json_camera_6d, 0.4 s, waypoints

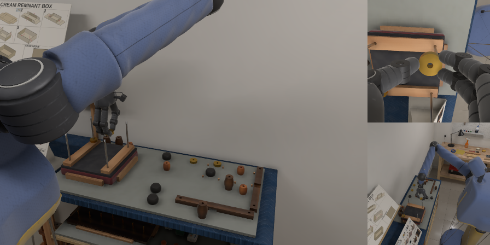R -305 25 1242, -1 91 42, -31 39 -86, 28, tips 0 -26 176, 15 24 177, -15 25 177. Base. Camera 801, 1 -91 -41
{"arm": {"position": [-0.305, 0.025, 1.242], "rotation": [0.950, 0.139, -0.281, -0.314, 0.394, -0.864], "gripper": 0.028, "thumb": [0.000, -0.026, 0.176], "index": [0.015, 0.024, 0.177], "middle": [-0.015, 0.025, 0.177]}, "base": [0.000, 0.000, 0.000]}

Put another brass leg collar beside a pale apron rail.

{"arm": {"position": [-0.463, 0.003, 1.273], "rotation": [0.950, 0.131, -0.284, -0.313, 0.387, -0.867], "gripper": 0.013, "thumb": [0.000, -0.016, 0.173], "index": [0.015, 0.017, 0.175], "middle": [-0.015, 0.016, 0.175]}, "base": [0.000, 0.000, -0.001]}
